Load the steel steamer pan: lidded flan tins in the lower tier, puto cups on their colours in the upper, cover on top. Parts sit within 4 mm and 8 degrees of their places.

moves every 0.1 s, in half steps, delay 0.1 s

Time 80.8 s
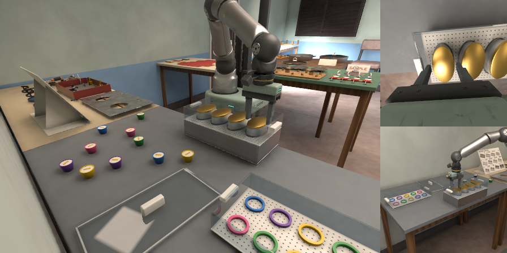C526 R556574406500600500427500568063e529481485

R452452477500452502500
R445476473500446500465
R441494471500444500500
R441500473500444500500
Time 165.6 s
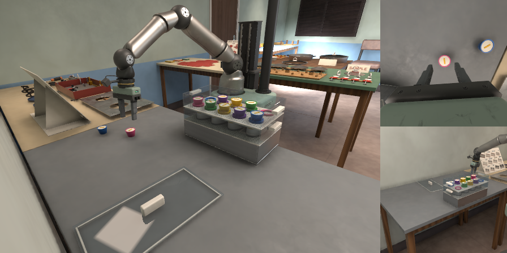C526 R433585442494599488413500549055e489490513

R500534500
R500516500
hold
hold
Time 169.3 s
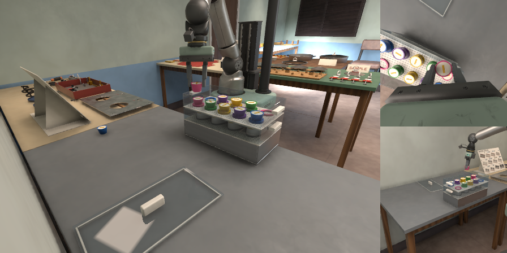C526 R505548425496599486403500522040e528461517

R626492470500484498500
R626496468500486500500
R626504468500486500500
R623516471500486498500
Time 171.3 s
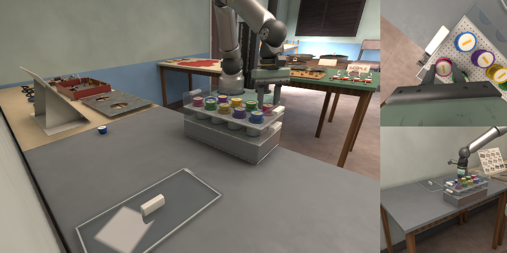C526 R565566411500599486400500498040e536468495

hold
hold
hold
R500498500500500500507
hold
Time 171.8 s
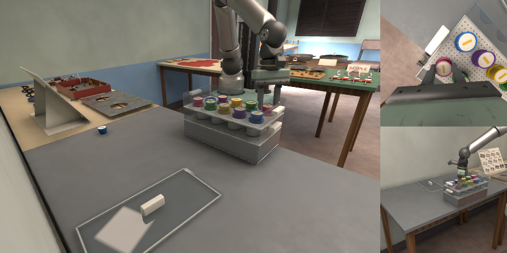C526 R565566411500599486400500498040e536468495

R500500500
hold
hold
hold
R498480500
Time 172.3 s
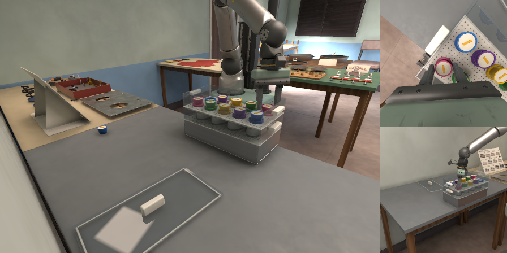C526 R565566411500599486400500498047e536468495

R492458502
R465438509500506500500
R434432518500512500508
R403452524500518500500
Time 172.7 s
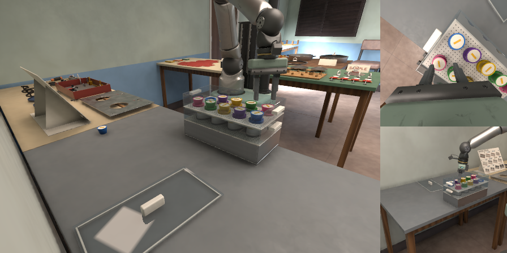C526 R560556412500599486400500501047e537465500

R383482528502522500500
R374498530502524500500
R372500533500524500500
R374502532500522500500e473500528
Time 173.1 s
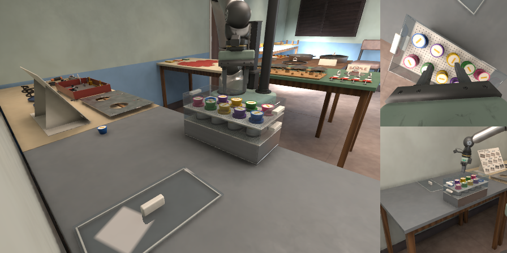C526 R534551418498599486402500518055e534461510

R374504532500522500500e468504523
R374504532500524502500e469506517
R374502532500524502500
R372502533500522500500
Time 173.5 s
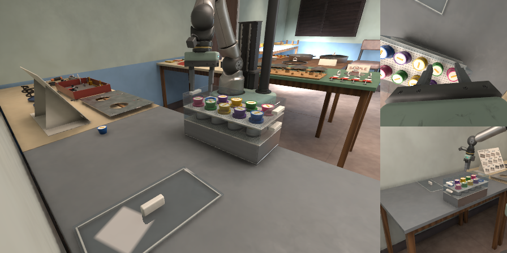C526 R505552425495599487406500535055e527462515

R374502532500522500500
R374502530500524502500
R374502530500524502500
R374502532500524500500
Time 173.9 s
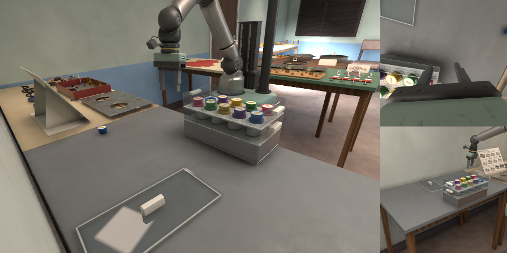C526 R477553432493599488414500551055e519465517

R374502532500524500500
R374502532500522500500
R374502532500522502500e440542498
R374504532500524502500
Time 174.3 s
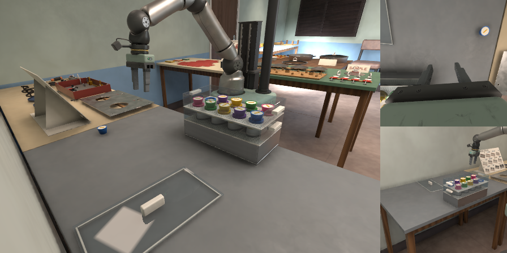C526 R449553439491599489425501566055e507472516

R374508532500524500500
R377520529500522500500
R379534529500522502500
R389556527500520502500
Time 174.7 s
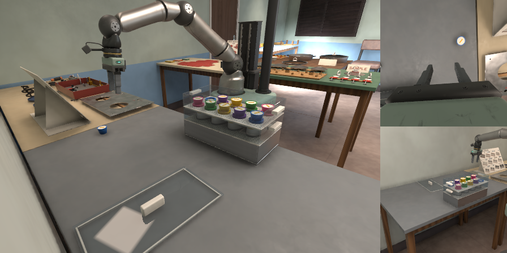C526 R421556446490599491438500578055e493485513

R403576524500518502500
R424598520500514502500
R448610513498510502500
R469608506
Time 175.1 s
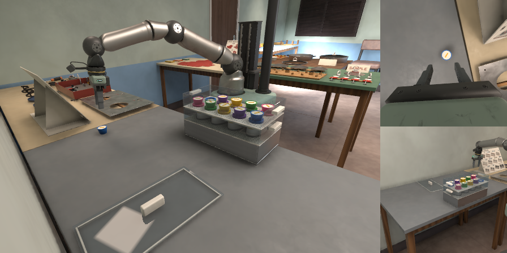C526 R401574451489599493448500585055e481504508

R486594503500502500500
R496566499
R500540498
R502518500
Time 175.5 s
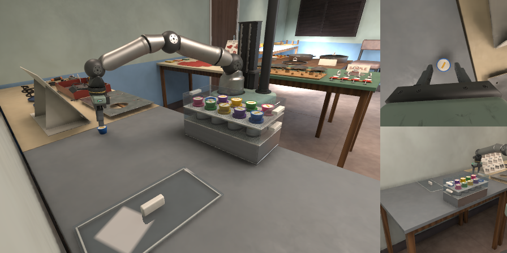C526 R398592451488599493449500586055e477514507

hold
hold
hold
R500512500
R500524500
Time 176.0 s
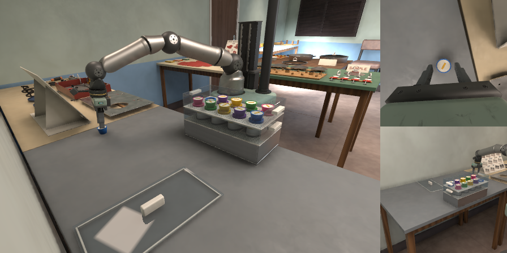C526 R398594451488599493449500586055e477515507

R500528500
R500520500
R500512500
R500504500
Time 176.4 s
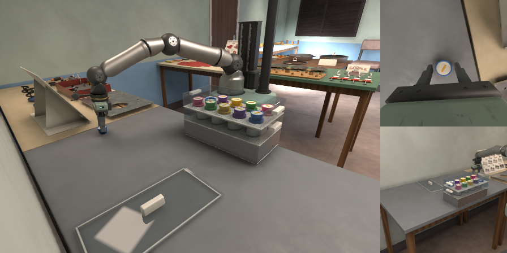C526 R398599451488599493449500586055e476517506

hold
hold
R500500500500500500483
hold
hold
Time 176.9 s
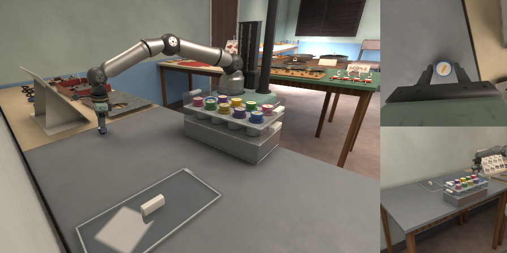C526 R398599451488599493449500586040e476517506

hold
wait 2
R502484500
R510464500500502500500e507472515
R537444501500504500500
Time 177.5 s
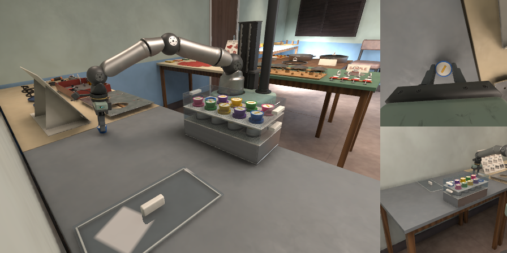C526 R399597451488599493449500586039e476516506

R566430501500508500500
R588428500500510500500
R600436502500512500500
R607442502500514500500
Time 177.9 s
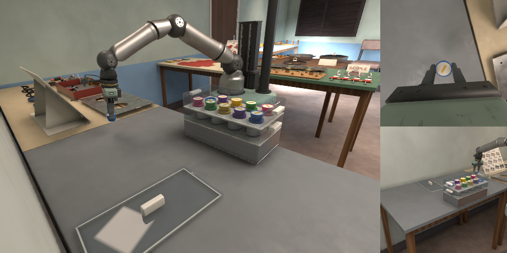C526 R414583451487599494455500589039e484497511

R608446500500514500500
R610448500500512498500
R611452502500512498500
R611452502502514498500
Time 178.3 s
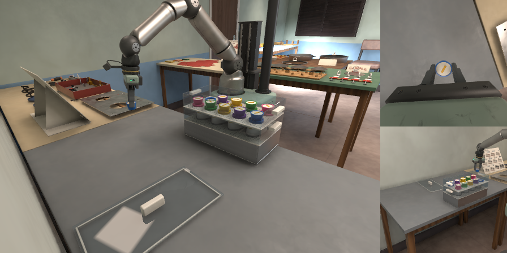C526 R438571452486599495464500593039e500477515

R610452500502514498500
R610452500500512498500
R613450501500514498500
R611450502502514500500
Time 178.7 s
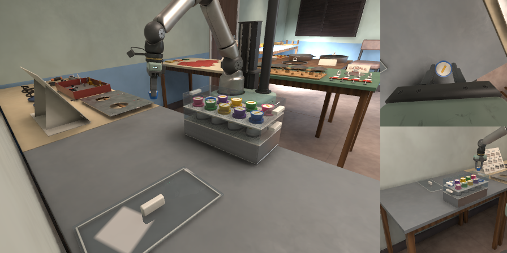C526 R463560453486599496474501597039e519464519

R610452500502512500500
R612454499500512498500
R612456499500514498500
R615464501500514500500
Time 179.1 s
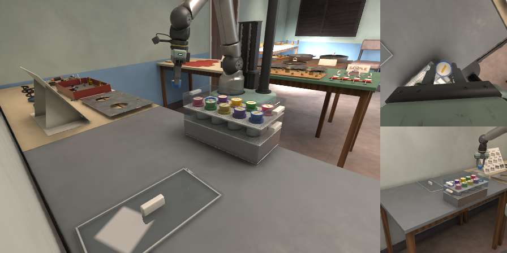C526 R485551453486599497483500599039e538456525

R616478500502514498500
R612508499502514498500
R598538500500512498500
R566560501500508500500
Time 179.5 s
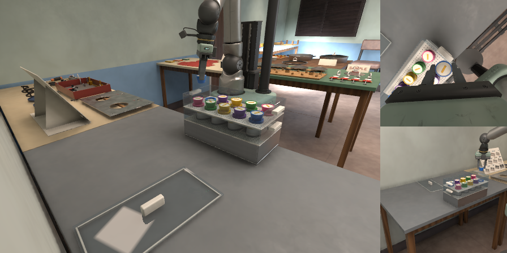C526 R513548454486599499495500600039e551453531

R533568499
R512556498
R502534500500500498500
R500516500
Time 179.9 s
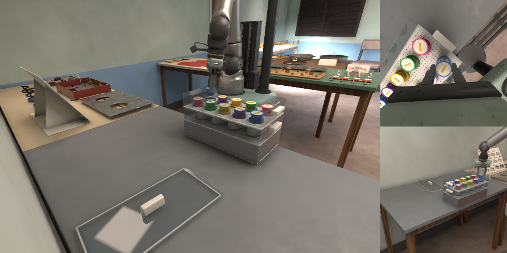C526 R520561454486599500498500600039e550454528

hold
hold
hold
R498506500
R498512500
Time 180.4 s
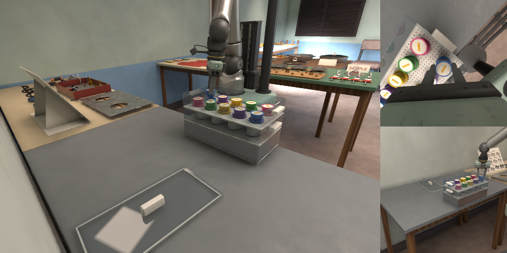C526 R520562454486599500498500600039e549454527

R500516500
R500514500
R500510500
R500508500
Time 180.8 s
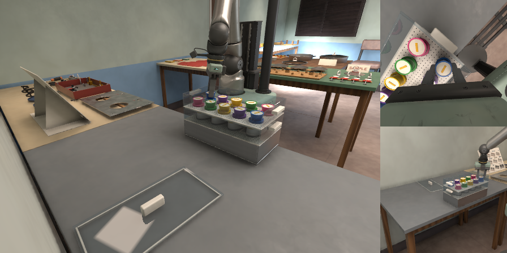C526 R520565454486599500498500600039e547455525

hold
hold
hold
R500500500500500500507
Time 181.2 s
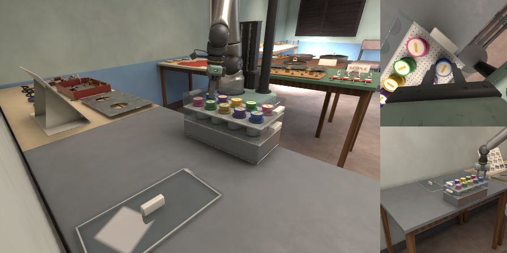C526 R520566454486599500498500600039e547455525

hold
hold
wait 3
R500482500
R498460498
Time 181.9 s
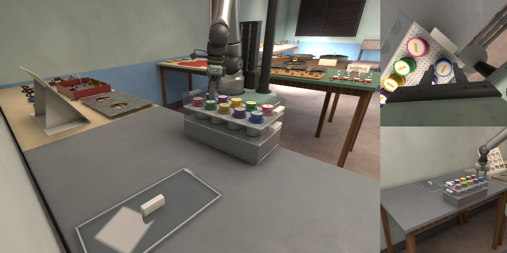C526 R520566454486599500498500600046e547455525

R491430494500498502500
R478412484500496502500
R451420463499490506500
R423444444500484510500
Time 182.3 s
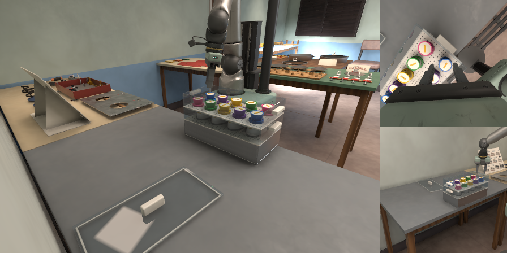C526 R517552452485599499496500600046e551454529

R408482431500480510500e433518455
R403514428498480511500e419526445
R401536429496480511500
R408546429497480513493
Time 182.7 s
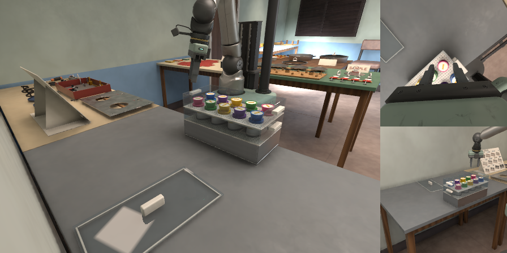C526 R498546438478598497483500598046e538457520

R410552431497480513500
R408554431496480511500
R408554431494480511500
R410554429494480511500
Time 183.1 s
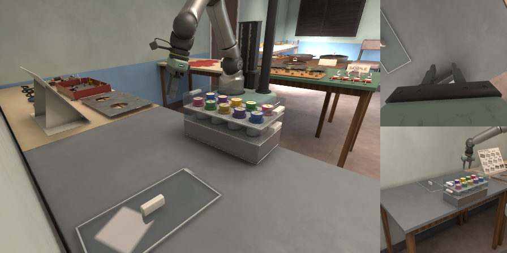C526 R481556424472596492470500595039e523467507

R412554428494480511500e436566450
R410554429494480511500
R410554429494480511500
R412554428494480509500
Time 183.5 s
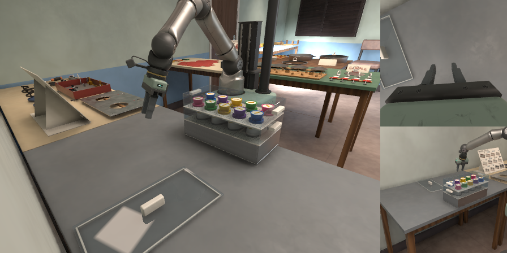C526 R461567409467593484456500590039e509481495

R412554428492480510500
R412552432492480510500
R426546438494482509500
R438538447493486507500
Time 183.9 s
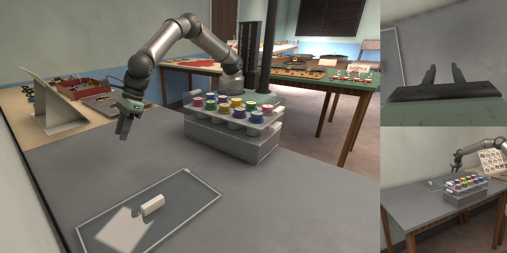C526 R438580392463589474442500581039e499501485

R458526464495490505500
R473516479497494505500
R489508488496496503500
hold
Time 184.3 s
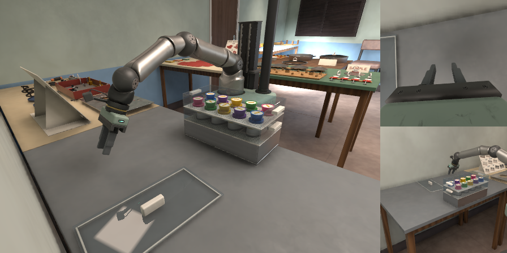C526 R429586384462587469436500577039e495516479

hold
hold
B500504500
B500512500
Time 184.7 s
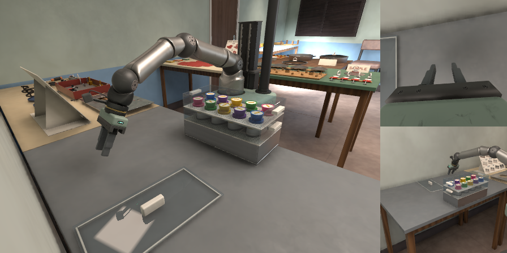C526 R428586383462586467435500576039e494517479

B500525500
B500537500
B501547499
B501555499
